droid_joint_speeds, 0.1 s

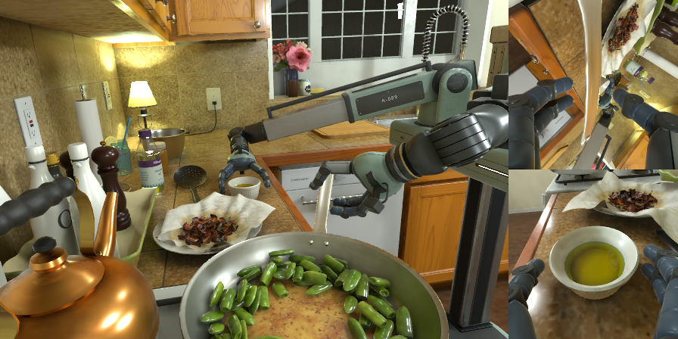R joints 18 76 249 65 -97 -18, 683 -144 26, 6 93 -37, 100 -7 0, 113, tips 0 -66 146, 12 65 147, -12 65 147. L joints 27 86 19 58 -79 121, 565 203 117, 51 -67 -54, 67 -8 74, 45, tips 0 31 145, 12 -31 146, -12 -31 146. Torso joints 691. Camera 794 775 370, -15 -94 -31, -98 17 -5

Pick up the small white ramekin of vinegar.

[0.00, 0.00, 0.000, 0.00, 0.00, 0.00, 0.16, 0.000, 0.000, 0.000, 0.000, 0.000, 0.000, 0.000, 0.000, 0.000, 0.00, 0.00, 0.000, 0.00, 0.00, 0.00, 0.70, 0.000, 0.000, 0.000, 0.000, 0.000, 0.000, 0.000, 0.000, 0.000, 0.000]
